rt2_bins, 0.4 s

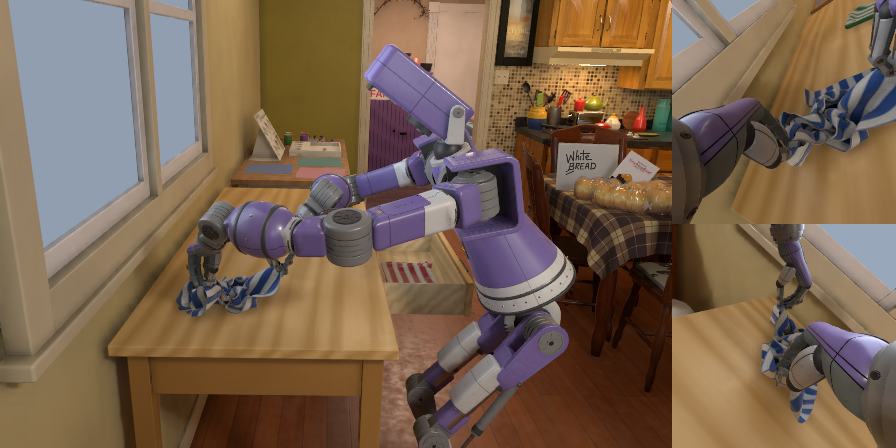R 509 12 904, 8 2 -100, 96 28 8, 0, tips 16 42 123, 21 57 125, 4 57 125, -13 53 122. L 678 125 906, 5 -6 -100, -56 82 -8, 0, tips 16 -43 122, 21 -58 125, 4 -58 124, -13 -55 122. Base. Camera 387 1363 1450, -1 -95 -30, -100 0 2

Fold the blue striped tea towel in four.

0 108 103 162 128 128 167 255 128 128 128 128 128 128 128 128 128 128 128 128 102 146 166 127 128 122 255 128 128 128 128 128 128 128 128 128 128 128 128 128 128 128
